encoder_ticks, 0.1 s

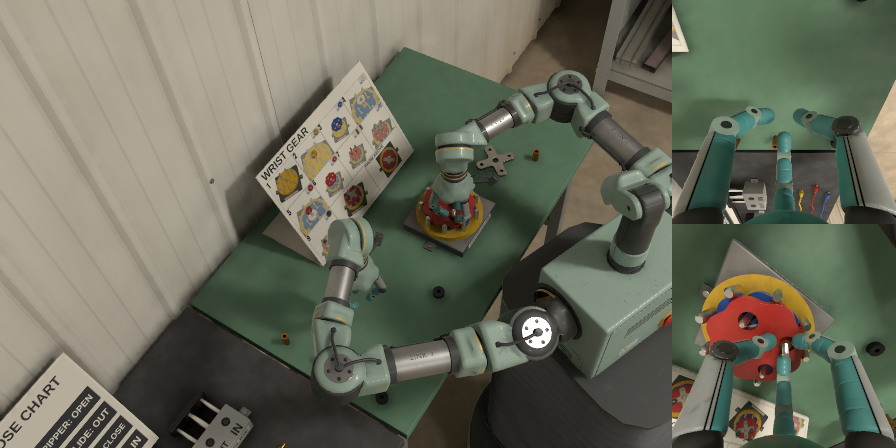R joints 98 5 -93 92 -115 106 117, 451 58 83, -1 0 -100, -45 89 1, 22, tips 0 -19 146, 16 10 146, -16 9 146. L joints 118 73 -107 120 -117 116 -121, 380 380 125, 0 0 -100, -62 -78 0, 26, tips 0 21 146, 18 -11 147, -18 -10 146. Torso joints 309. Base. Camera -390 770 1676, 51 -24 -82, -56 -82 -11
3159,2108,990,3097,736,3249,3375,22,0,-19,146,16,10,146,-16,9,146,3385,2878,831,3415,715,3362,676,26,0,21,146,18,-11,147,-18,-10,146,309,0,0,2048

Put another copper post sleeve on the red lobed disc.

3180,2108,999,3092,751,3263,3363,23,0,-19,146,17,10,147,-16,9,147,3386,2879,831,3415,715,3362,676,26,0,21,146,18,-10,147,-18,-10,147,309,0,0,2048
